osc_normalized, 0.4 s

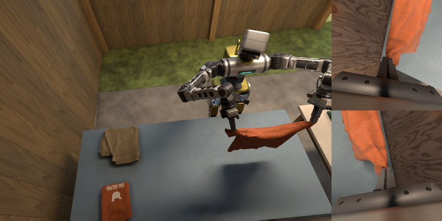R 532 -229 511, 60 19 -78, 79 -2 61, 3. L 541 178 512, 59 -22 -78, -79 2 -61, 4. Base. Camera 934 -557 1426, -52 0 -85, 11 99 -6

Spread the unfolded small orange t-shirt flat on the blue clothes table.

[0.333, 0.011, -0.112, -0.002, -0.069, 0.010, 0.91, 0.333, 0.015, -0.108, -0.002, -0.069, -0.003, 0.89, 0.000, 0.000, 0.000]
